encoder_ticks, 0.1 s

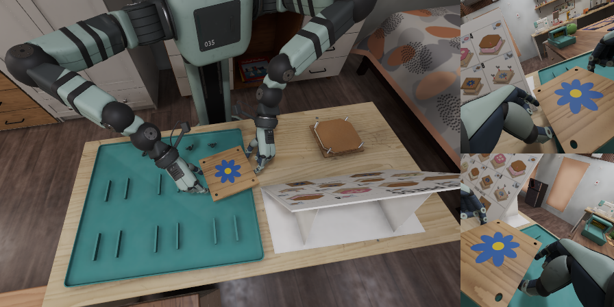R joints 109 67 57 116 29 12 -37, 504 -211 68, 0 47 -89, 100 -1 -1, 30, tips 13 10 105, 12 68 106, 5 37 62, -9 34 55. L joints 106 15 63 108 39 30 6, 504 -58 69, 1 -46 -89, -100 -1 0, 29, tips 10 -11 104, 12 -69 105, 5 -36 61, -9 -34 54. Torso joints 657. Base. Camera 765 -211 619, -49 17 -85, 38 92 -4
3289,2807,2692,3372,2379,2179,1625,30,13,10,105,12,68,106,5,37,62,-9,34,55,3258,2220,2763,3274,2494,2393,2111,29,10,-11,104,12,-69,105,5,-36,61,-9,-34,54,657,0,0,2048

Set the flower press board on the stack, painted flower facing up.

3283,2749,2696,3447,2382,2280,1722,28,18,11,105,13,68,106,5,37,62,-9,34,55,3279,2318,2729,3365,2450,2404,2057,28,12,-11,105,13,-67,105,5,-36,61,-9,-34,55,657,0,0,2048
